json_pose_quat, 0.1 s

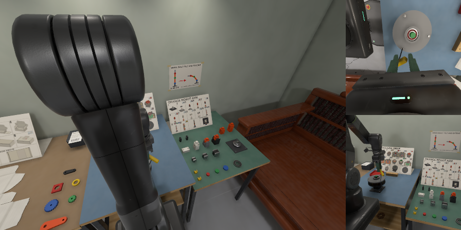R 347 -43 201, 1 0 -100, 99 16 1, 27. Base. Camera -86 -28 740, 77 -27 -58, -33 -94 0
{"arm": {"position": [0.347, -0.043, 0.201], "rotation": [0.003, 0.648, 0.762, 0.001], "gripper": 0.027}, "base": [0.000, 0.000, 0.000]}

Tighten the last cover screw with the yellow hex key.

{"arm": {"position": [0.344, -0.043, 0.200], "rotation": [0.002, 0.644, 0.765, -0.001], "gripper": 0.067}}
